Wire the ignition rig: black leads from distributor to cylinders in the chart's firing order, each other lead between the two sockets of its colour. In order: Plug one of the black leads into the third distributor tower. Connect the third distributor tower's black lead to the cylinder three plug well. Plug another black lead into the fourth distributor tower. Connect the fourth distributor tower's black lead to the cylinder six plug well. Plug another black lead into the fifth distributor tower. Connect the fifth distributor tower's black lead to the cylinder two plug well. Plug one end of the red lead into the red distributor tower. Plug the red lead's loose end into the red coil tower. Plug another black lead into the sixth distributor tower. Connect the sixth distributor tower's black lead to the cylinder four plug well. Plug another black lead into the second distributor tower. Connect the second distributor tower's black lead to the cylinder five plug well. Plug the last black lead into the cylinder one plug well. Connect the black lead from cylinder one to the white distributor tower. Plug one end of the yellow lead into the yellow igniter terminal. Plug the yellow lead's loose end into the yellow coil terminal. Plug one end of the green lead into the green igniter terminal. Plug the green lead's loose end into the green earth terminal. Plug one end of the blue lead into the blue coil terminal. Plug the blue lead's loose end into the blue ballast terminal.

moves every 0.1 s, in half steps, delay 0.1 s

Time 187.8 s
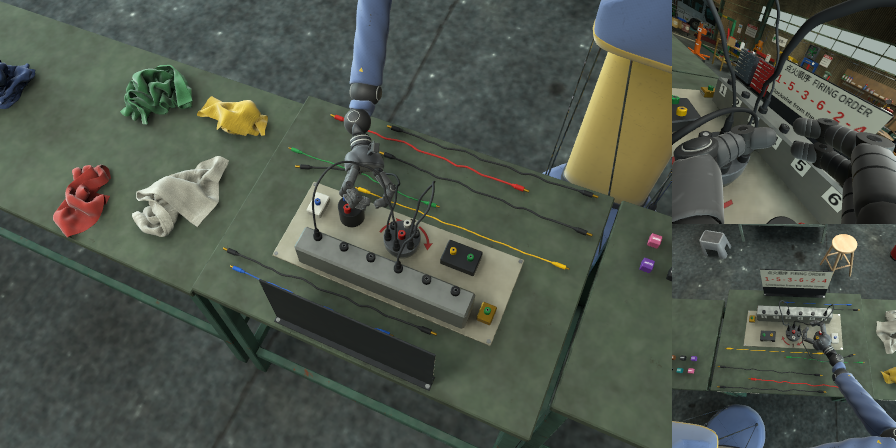C562 R491893472512511401412454484017t500480659i515519660m485519660e508798626

R497462508494500533500
R495460509494500533500
R495454509494500533500
R495444513494500533500
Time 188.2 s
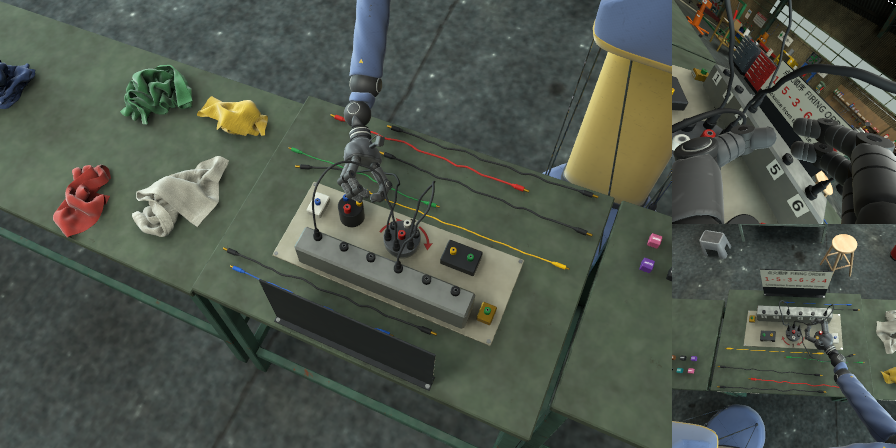C562 R489885473509510401427433486017t500480659i515519660m485519660e508793631

R496436517495500530500
R496436521496500521500
R498440520498500512500
R499450518499500507500
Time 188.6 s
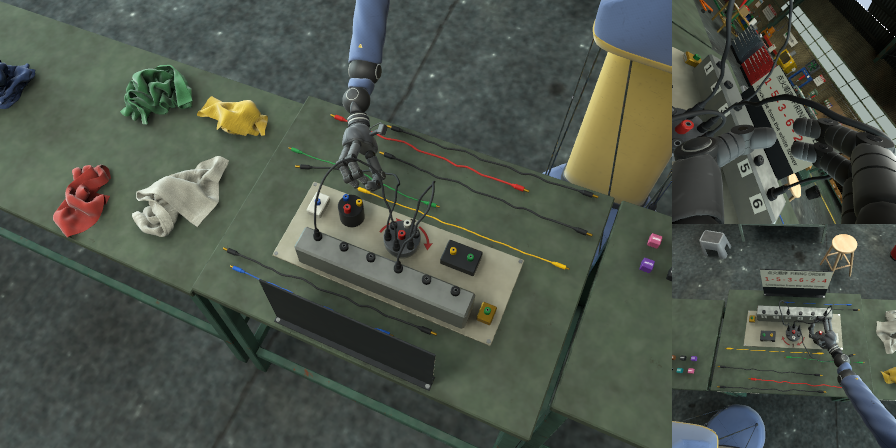C562 R487872477507509401441420489017t500480659i515519660m485519660e510785639

R501462513
R502480506
hold
R503496501
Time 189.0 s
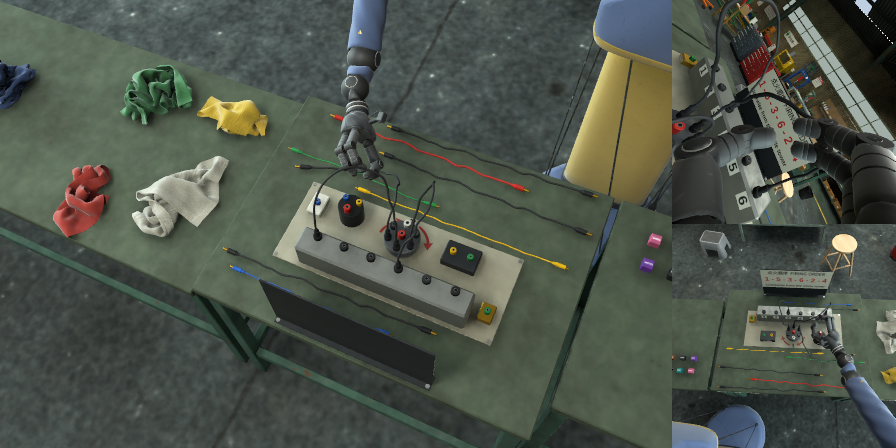C562 R487866479507509401443418489017t500480659i515519660m485519660e511782641

hold
R502496506
R499496522501500502500
R493496544
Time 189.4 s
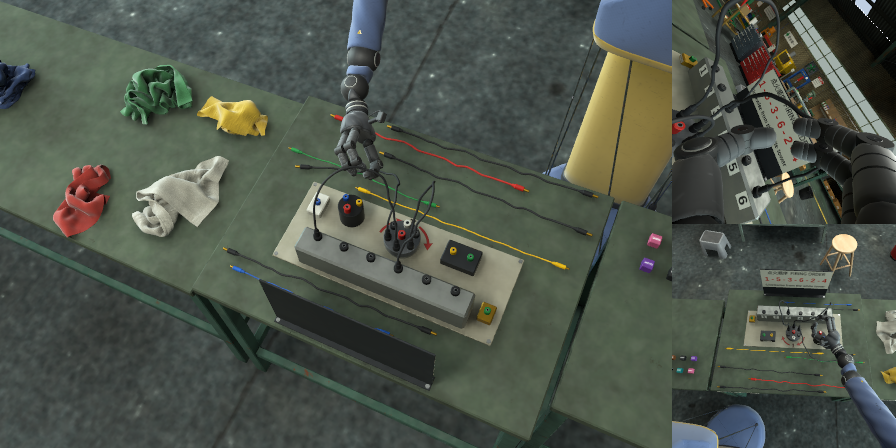C562 R487866480507509401443418489017t500480659i515519660m485519660e511781643

R491494567508500503500
R495494585517500508500
R500494598530498514500
R502500601542496517500e548424582
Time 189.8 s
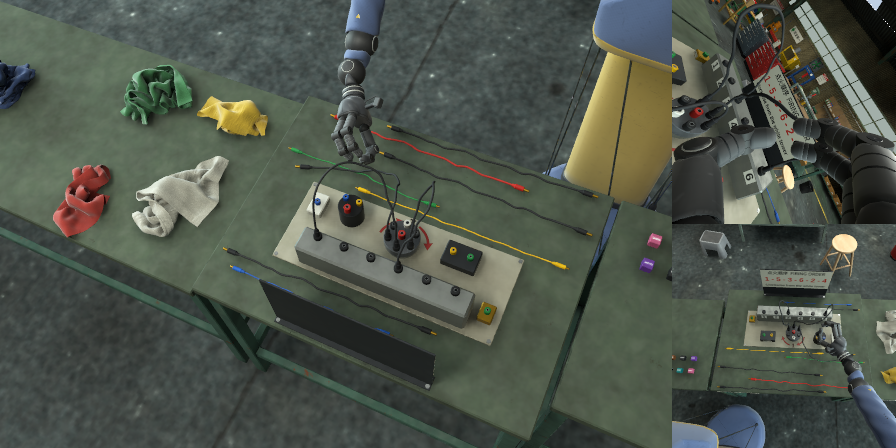C562 R484866496506518402447417481017t500480659i515519660m485519660e517769656

R491514586546496517500e543442565
R476532567549494518500
R458548548552492519500
R447558538553492517500
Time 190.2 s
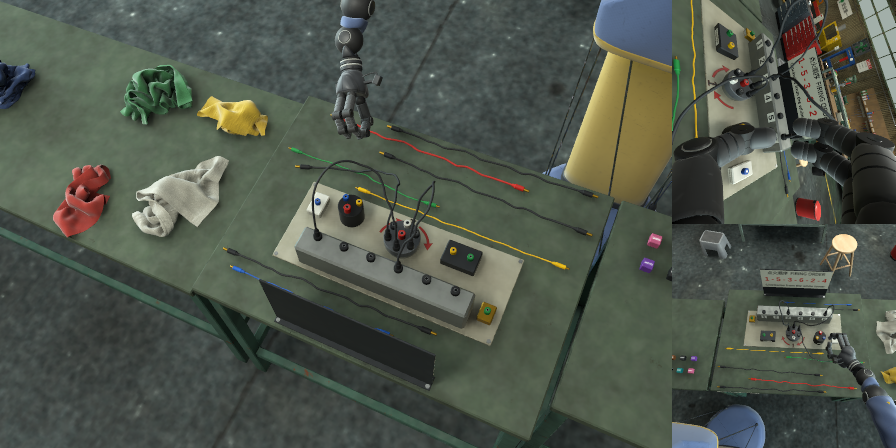C562 R481872514504551414459422452017t500480659i515519660m485519660e523760664

R442564531553492517500
R439568526553490517500
R436572523553490517500
R435574521552490515500
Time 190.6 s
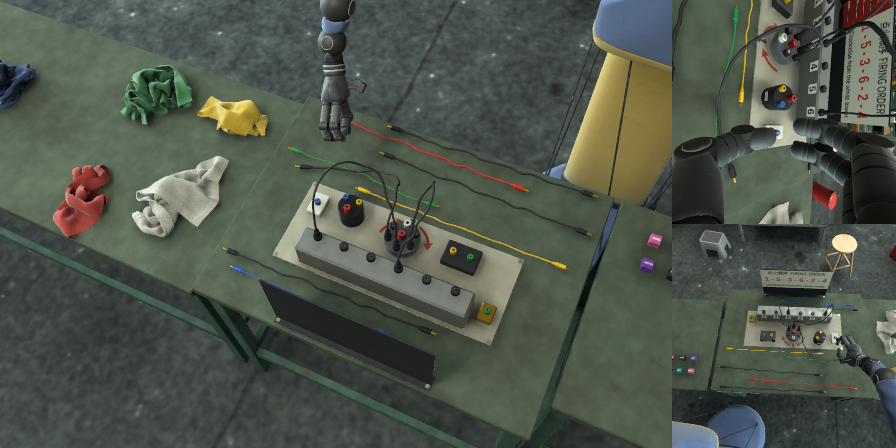C562 R466888522501579439472441424017t500480659i515519660m485519660e517767655

R436576518553488512500
R433582517553488512500e447582381
R435588515553488512500
R437592511550488511500
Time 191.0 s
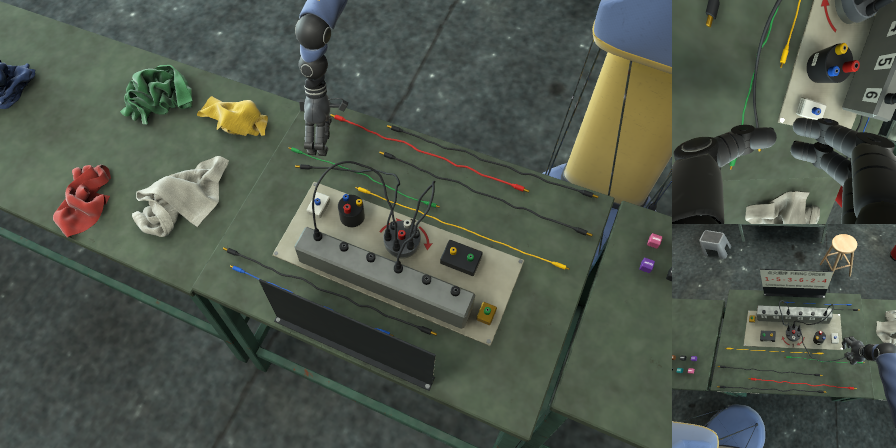C562 R451907528497596471484471406017t500480659i515519660m485519660e507782634

R457590507538492508500
R476578504525496507500
R493564503513498505500
R503548501
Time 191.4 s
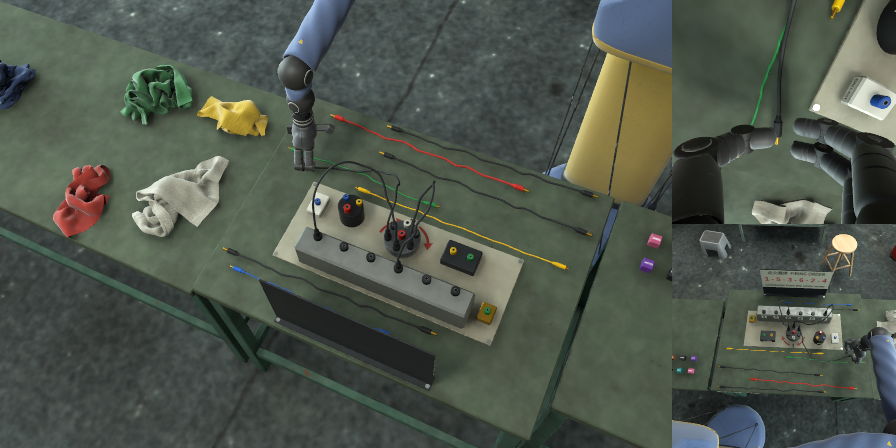C562 R442926530495600494490494401017t500480659i515519660m485519660e504794616

R503524501503500503500
R503506497
hold
hold
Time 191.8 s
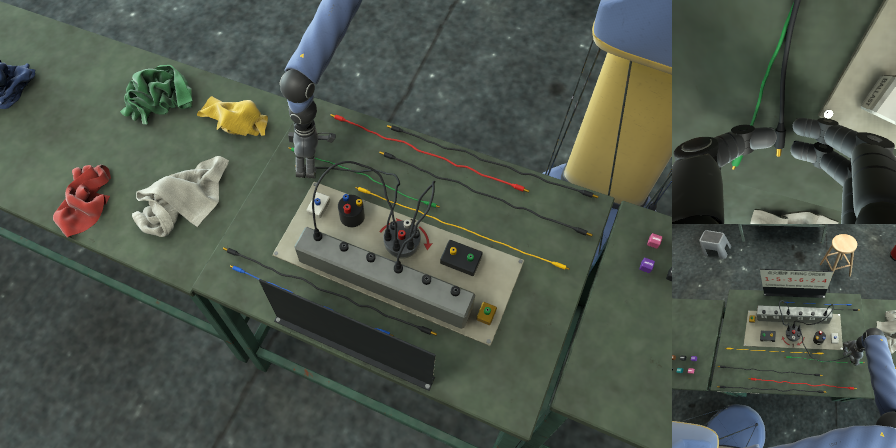C562 R442931530494600496491496401017t500480659i515519660m485519660e504796614

hold
hold
R503498503
R502500504498502501500
R500502504
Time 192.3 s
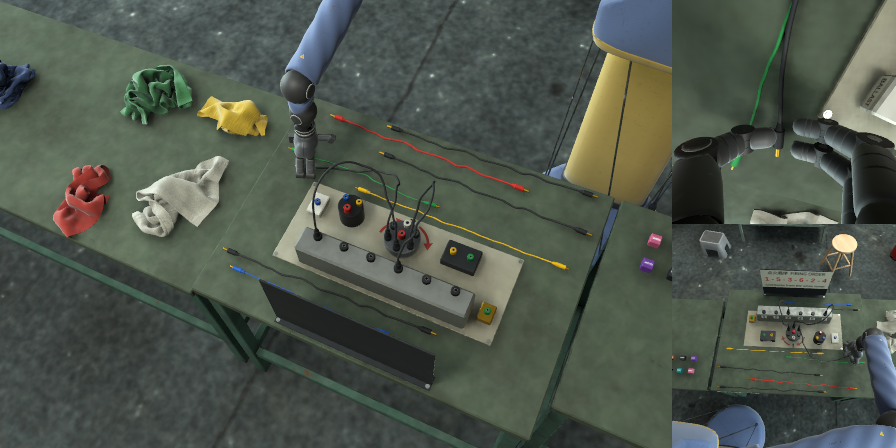C562 R442932530493600496490496401017t500480659i515519660m485519660e504796614

R500502504
R502502504498502501500
R500502504
R500502504
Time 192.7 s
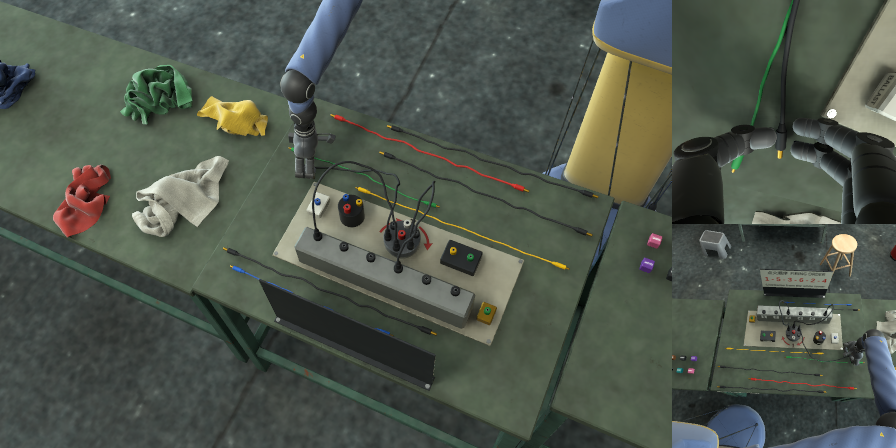C562 R442933531493600495489494401017t500480659i515519660m485519660e504796615

R499504503
R496504502
R496504500
R496504500
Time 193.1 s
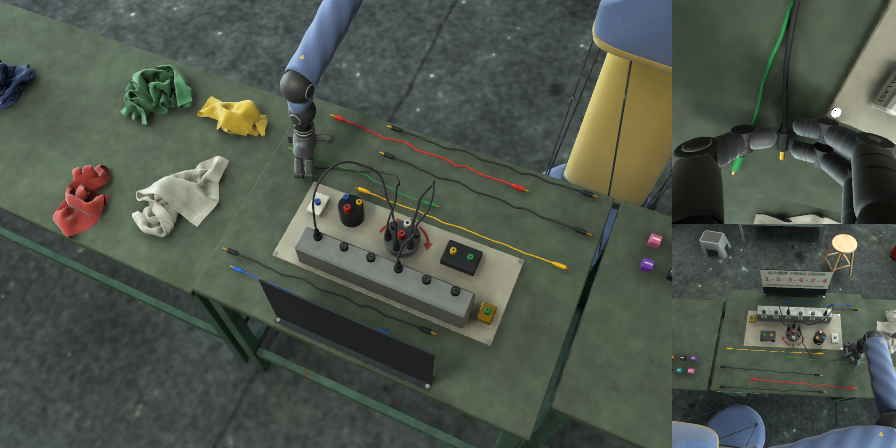C562 R441935531493600495489494401017t500480659i515519660m485519660e504797614

R496504502
R496504502
R498504501
R498504501
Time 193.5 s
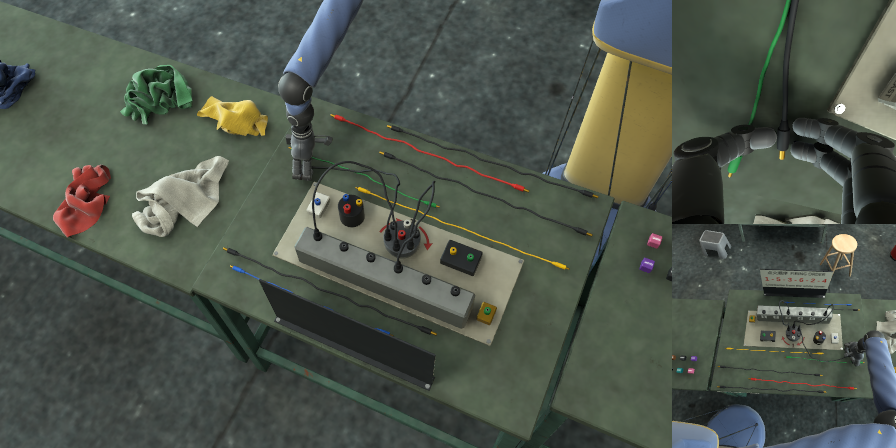C562 R439936531493600495489494401017t500480658i515519660m485519660e504798612

R504496500
Rt500499501
hold
R504496500
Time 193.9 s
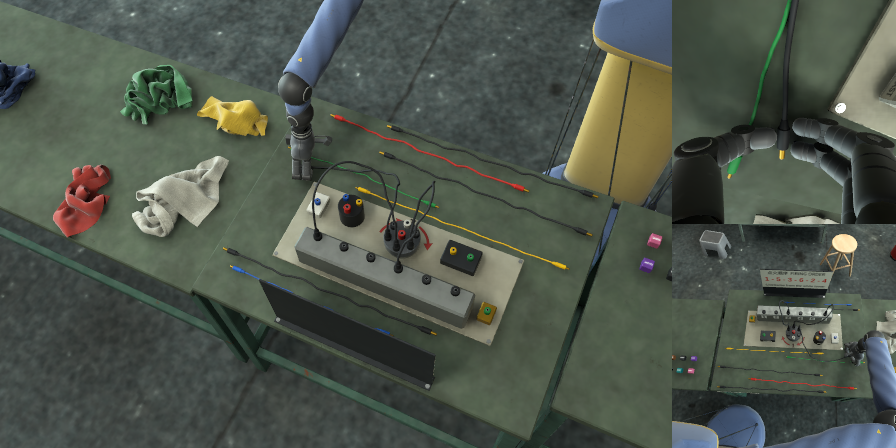C562 R439936531493600495489494401017t500480658i515519660m485519660e504798613

hold
hold
R504498500
R504500500
hold
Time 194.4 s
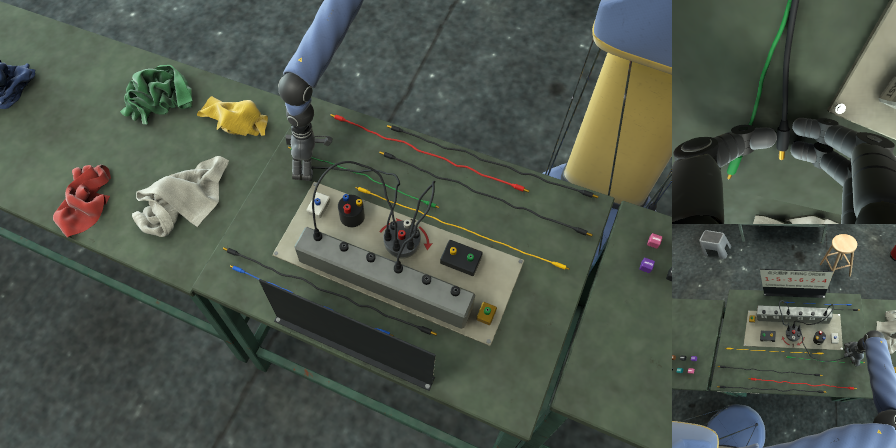C562 R439936531493600495489494401017t500480658i515519660m485519660e504798613

Rt500499501
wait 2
R503498501t500504500i500495500m500495500
R503496501
Rt500504500i500495500m500495500
Rt500499500i500495500m500495500
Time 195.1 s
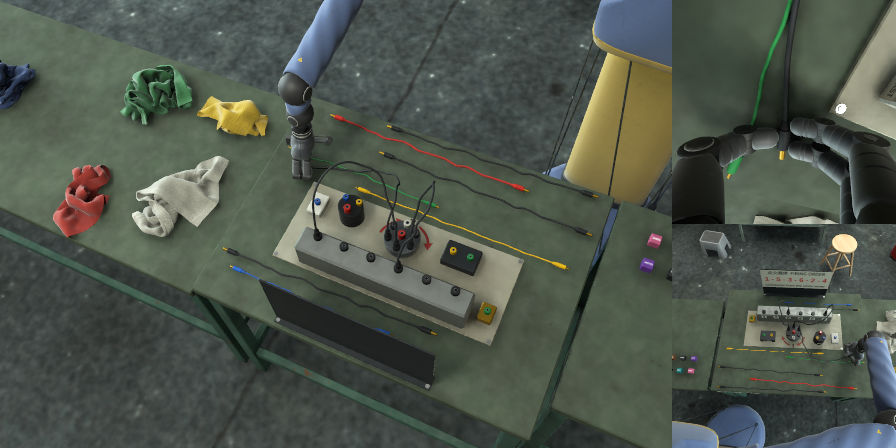C562 R439936531493600495489494401010t500482658i515515660m485516660e504798613

Rt500501499i500499499m500499499
Rt500505498i500496498m500496498
Rt500509495i500494496m500494496
Rt500507497i500495498m500495498
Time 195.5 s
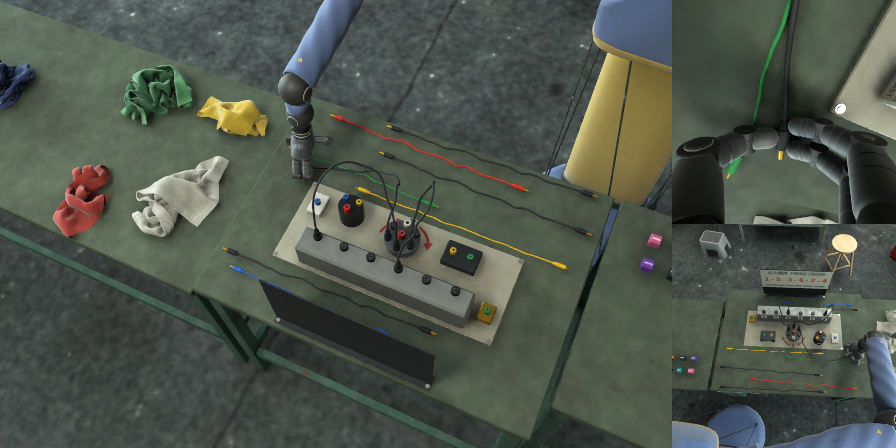C562 R439936531493600495489494401008t500483658i515514660m485514660e504798613

hold
hold
Ri500495498
R503492501m500495498
R503474501498500501500
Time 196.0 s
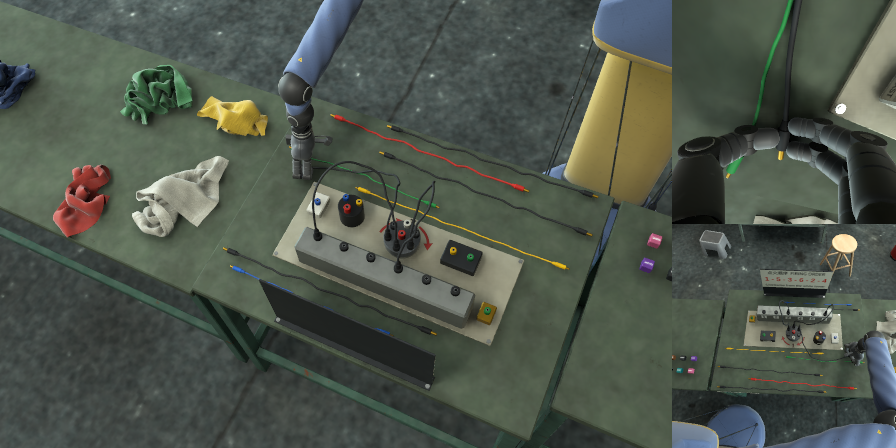C562 R439936531493600495489494401008t500483658i515514660m485514660e504798613

R504452500496502502500
R511428500493502503500
R524416494488504503500
R555420481482512503500t500507497i500494498
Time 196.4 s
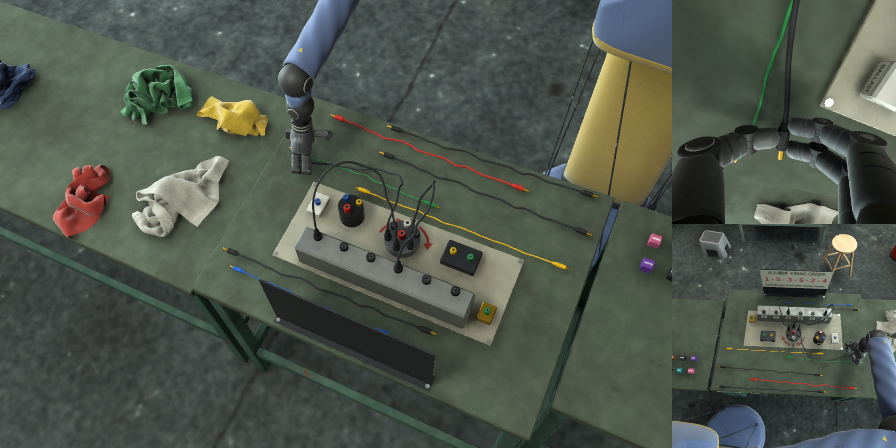C562 R440925531491599491488490401008t500483658i515514660m485514660e505791622

R588436467476518504500t500508496i500494497m500494497
R607452459471522504500i500493497m500493497
R612462457468522501500t500509495i500492496
R614468456467522499500
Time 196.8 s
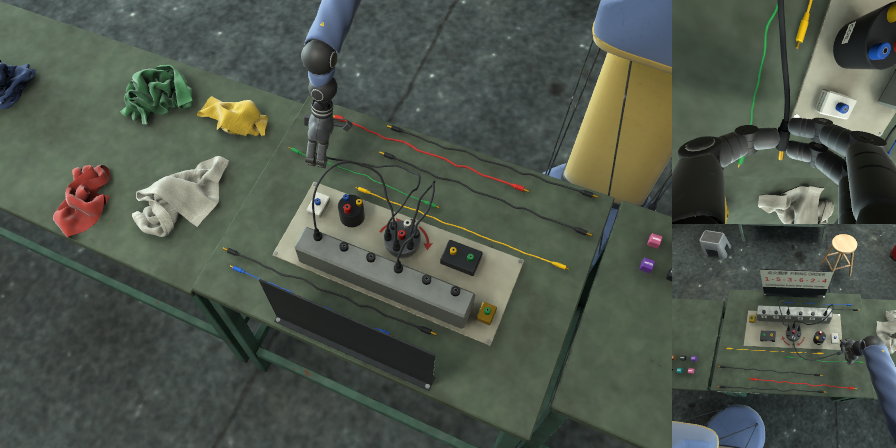C562 R459912523485596475475472407007t500484658i515514660m485513660e509781638

R614472456467522499500
R616476455466522497500
R618478455464522498500
R618478455464522496500
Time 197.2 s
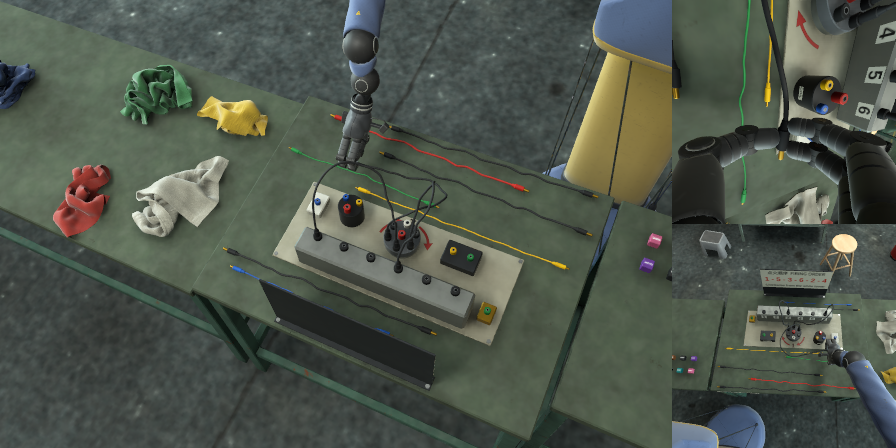C562 R483906513479587456460451422007t500484658i515513660m485513660e512776646

R618480455465520493500
R616484455465518493500
R615484453465518493500
R614484452464518491500
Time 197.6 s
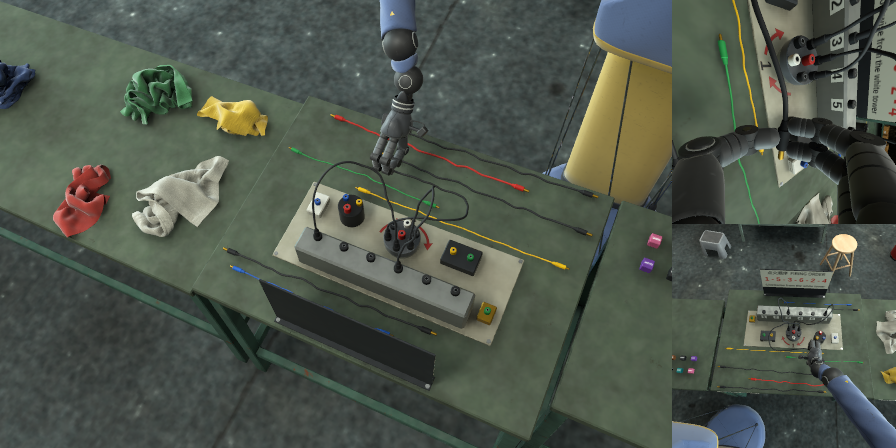C562 R509902502474575439447436444007t500484658i515513660m485513660e513778647

R613486448463518490500e492554471
R613488443462518488500e489570459
R609484439461518486500
R605486436459518485500
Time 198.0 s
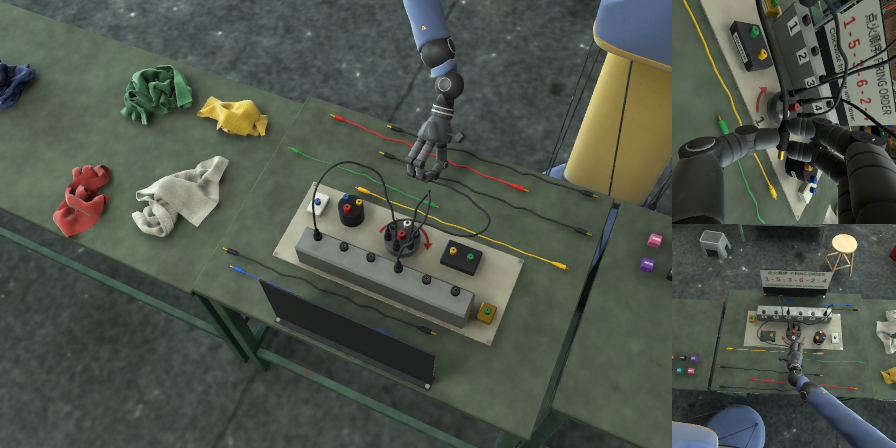C562 R533898490471559425435430470007t500484658i515513660m485513660e511793638

R603488430458518483500
R590490425459516480500
R580490418458514479500e526636424
R565494407457514475500e532628417
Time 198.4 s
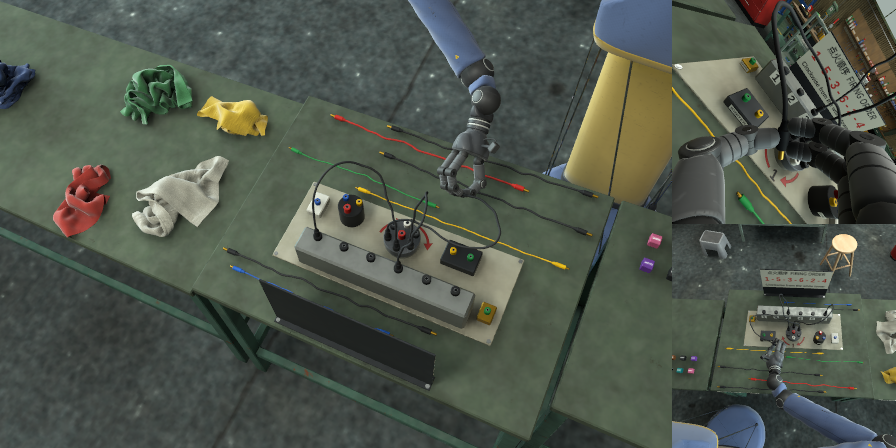C562 R553895474468540414423437500007t500484658i515513660m485513660e514822623

R550496392456514469500e537620413
R518496384459514465500e530592418
R487498382464510465500e520560424
R464500385468508466500e511536434
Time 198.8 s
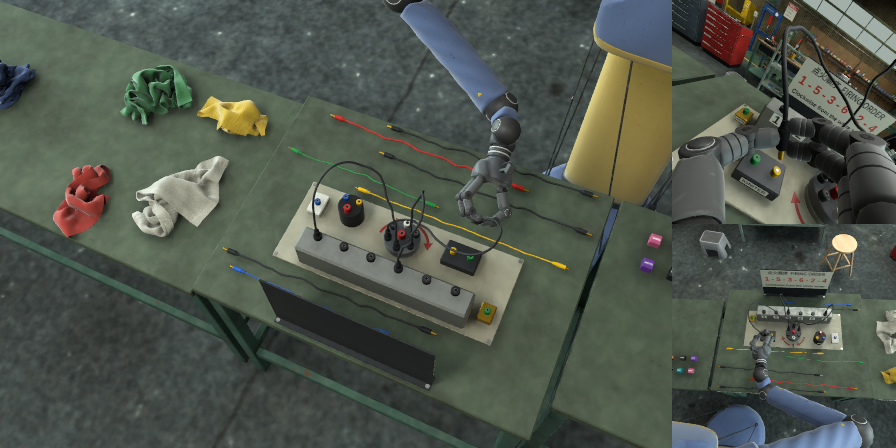C562 R559893450466520408411462525007t500484658i515513660m485513660e520843604

R448502392471506467500e509524440
R430500406475504472500e501508452
R415502427482502477500e493492468
R407504455487500486500e485480489
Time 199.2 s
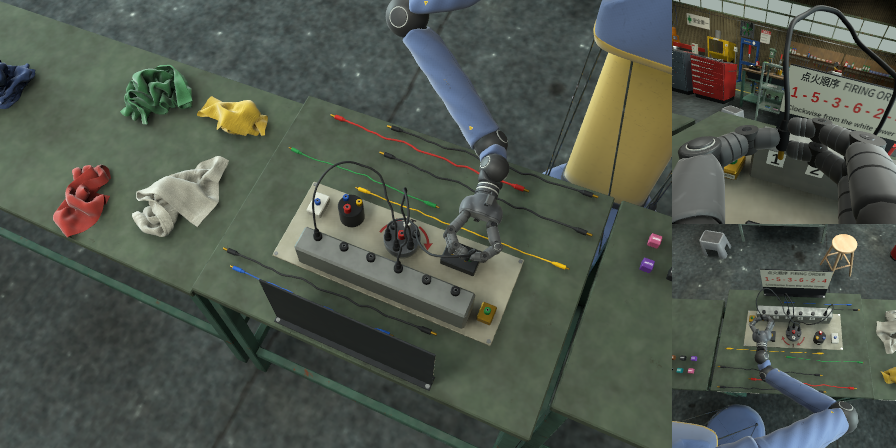C562 R546894427465508407406489534007t500484658i515513660m485513660e521846593

R409502480e482470503
R424502495499500498500e482470510
R443500498
R471500499t500508496
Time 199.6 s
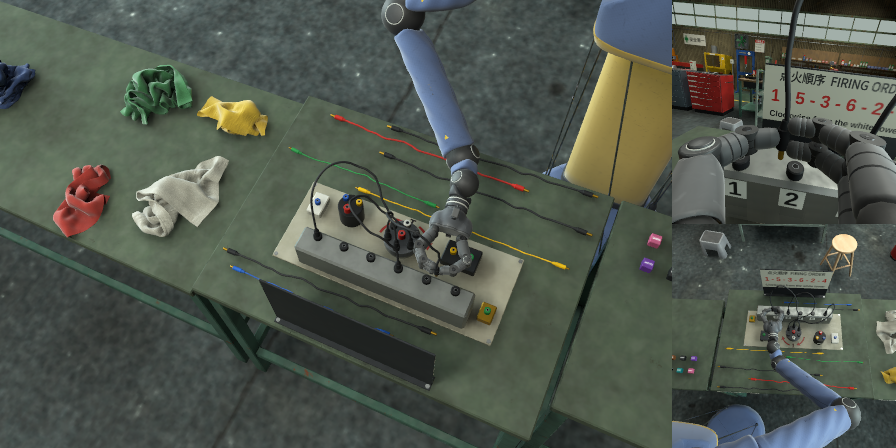C562 R528895423466506406406496534007t500484658i515513660m485513660e518841594

R491496499t500506497i500495498m500495498
hold
hold
Ri500494497
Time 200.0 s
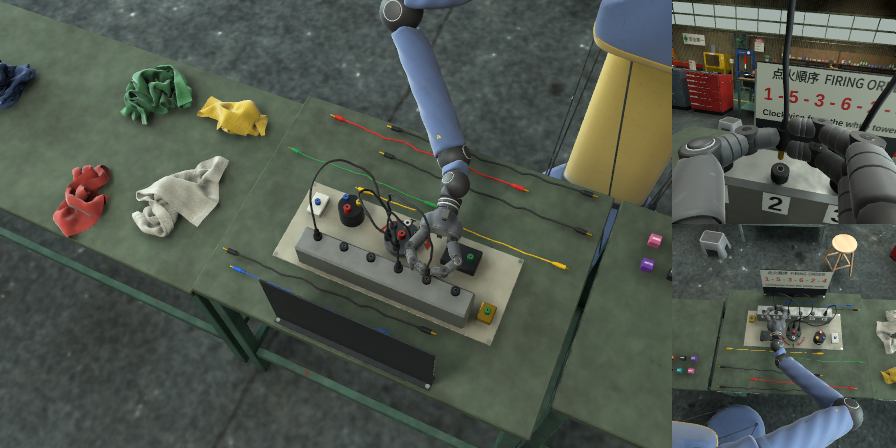C562 R525895422466506406406495534007t500484658i515513660m485513660e518840594

hold
hold
hold
hold
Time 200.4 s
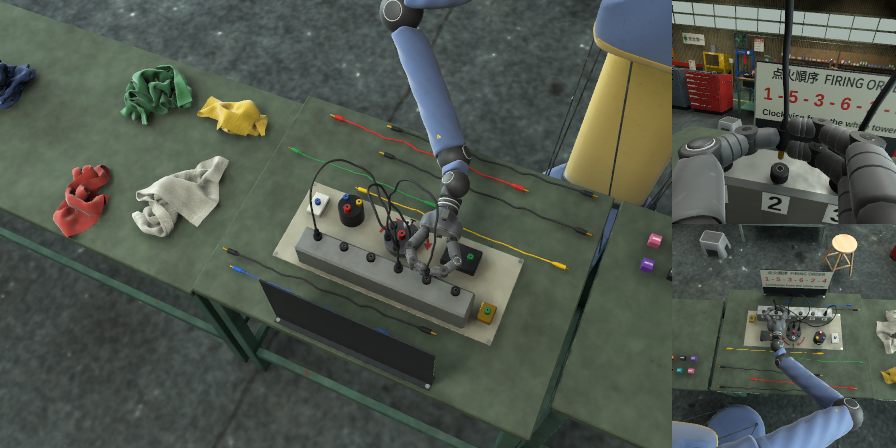C562 R525895422466506406406495534007t500484658i515513660m485513660e518840594

hold
hold
hold
hold
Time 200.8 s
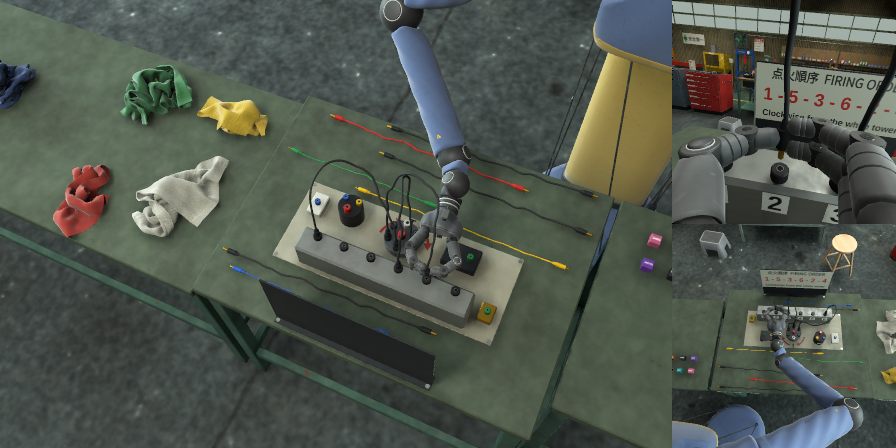C562 R525895422466506406406495534007t500484658i515513660m485514660e518840594

hold
hold
hold
hold
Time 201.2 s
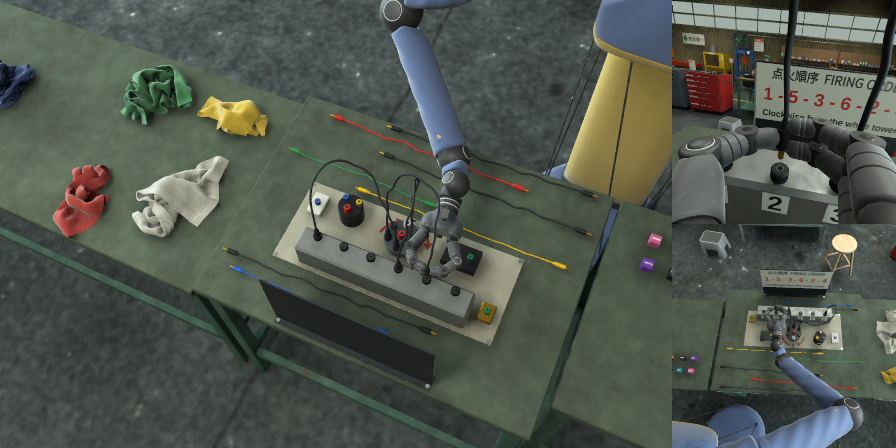C562 R525895422466506406406495534007t500484658i515513660m485514660e518840594

hold
R504498500
R505502502
R504506505
R503506507
R505506507501500502500
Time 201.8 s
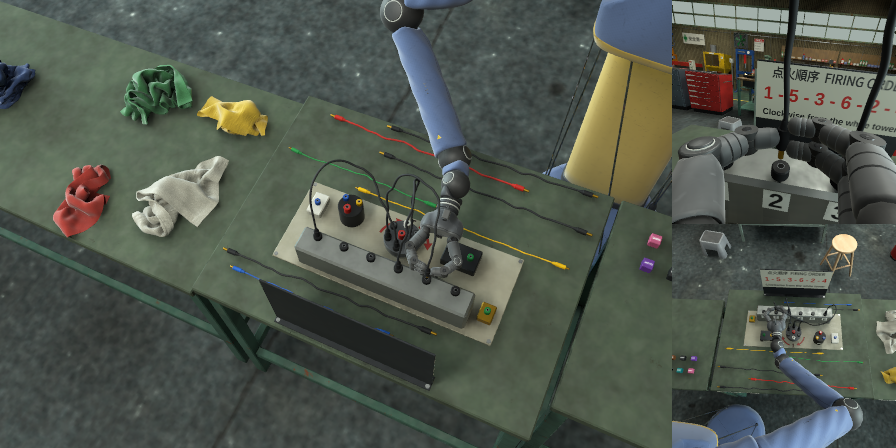C562 R525896423466506406406495534007t500484658i515513660m485514660e519841594

R505506507
R504506505
R503504501
R503502497
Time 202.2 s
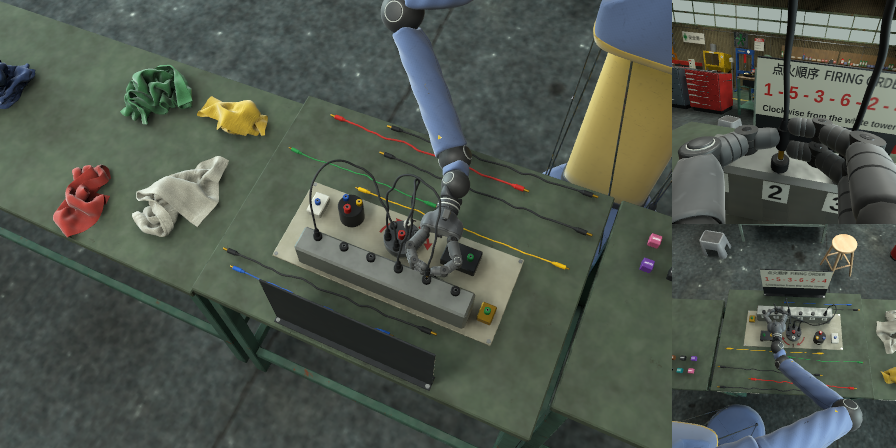C562 R525898424466506406406495534007t500484658i515513660m485514660e519842595

R502502495
R502502495
R501500497
R503496501t500508496i500493497m500493497
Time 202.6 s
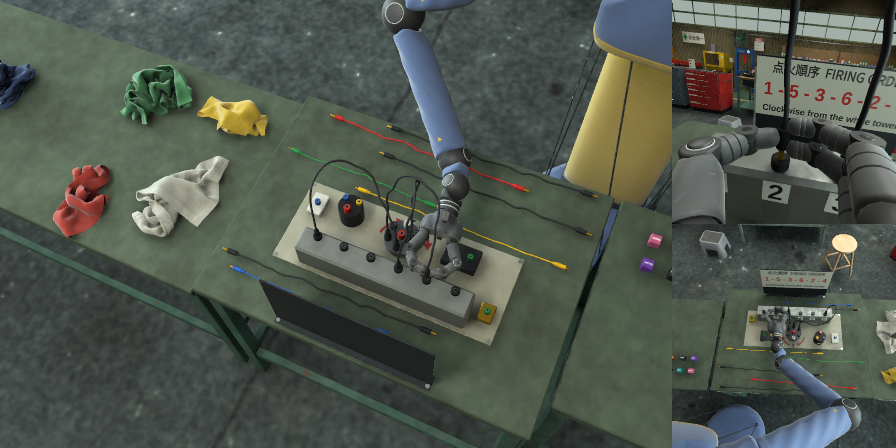C562 R525899423466506406406495534007t500484658i515513660m485513660e519843594

hold
R503498501
Rt500509496
hold
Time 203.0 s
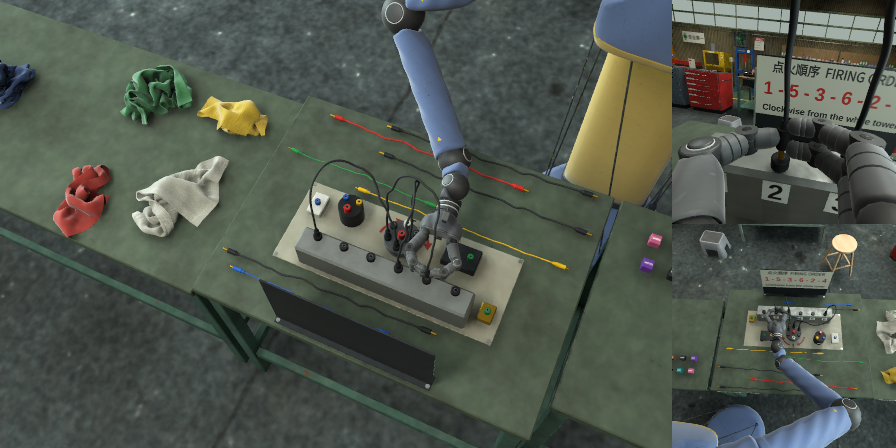C562 R525899423466506406406495534007t500484659i515513660m485513660e519843594

hold
Rt500507496i500494497m500494497
R504498500
R504500500
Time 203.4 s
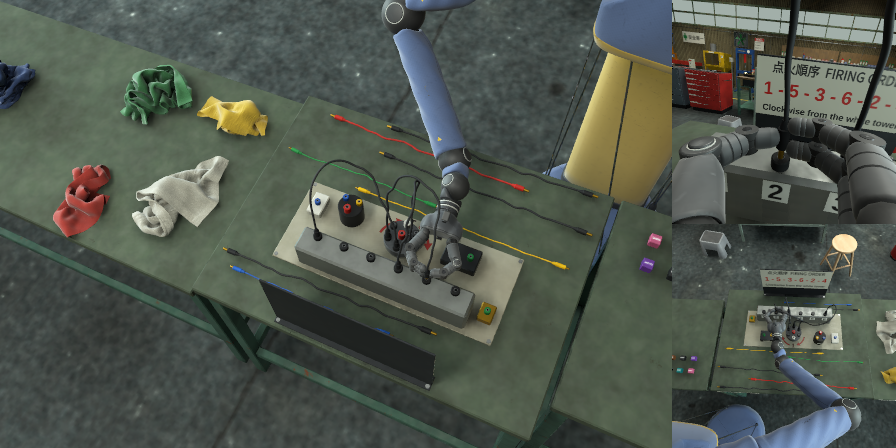C562 R525899423466506406406495534007t500484659i515513660m485513660e519843594

R504502500
R503504501
R503506501t500508496i500493497
R504506500t500509495m500492496
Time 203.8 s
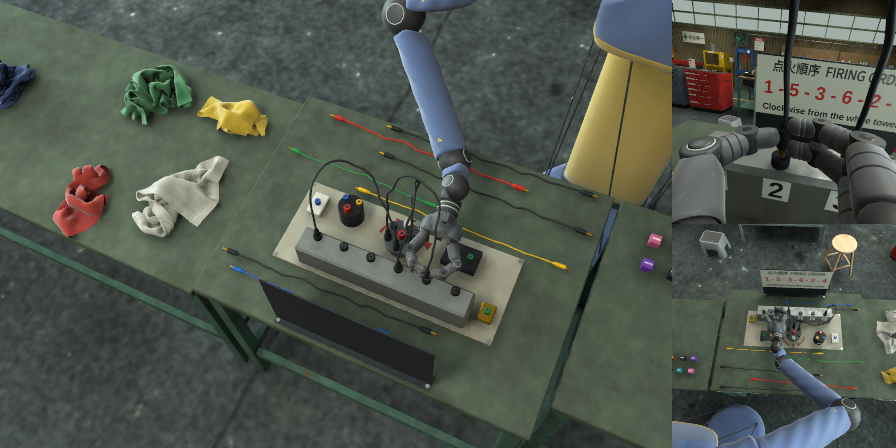C562 R525901423466506406406495534007t500484659i515513660m485514661e520843594

R503508501t500510495i500492496
R503510501
hold
hold
